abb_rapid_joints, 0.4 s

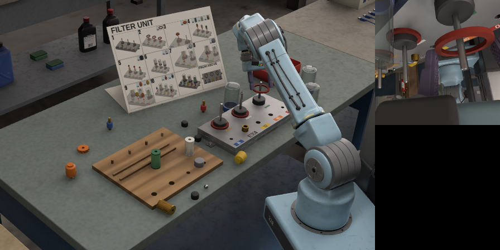R joints 76 56 -32 66 -18 115 -54, 46 -552 949, -1 50 -87, -100 0 0, 58. Torso joints 511. Base. Camera 802 1040 1918, -26 -80 -55, -96 29 4
MoveAbsJ [76.1,56.2,-31.8,66.2,-18.4,114.6,-54.4], vmax, fine, tool0;
g_MoveTo 57.7;
Set_torso [511.1];
Set_base [0.0,0.0,0.0];

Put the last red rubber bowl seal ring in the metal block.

MoveAbsJ [75.6,57.7,-32.3,67.4,-15.3,111.0,-52.9], vmax, fine, tool0;
g_MoveTo 48.0;
Set_base [-0.2,-0.1,0.0];
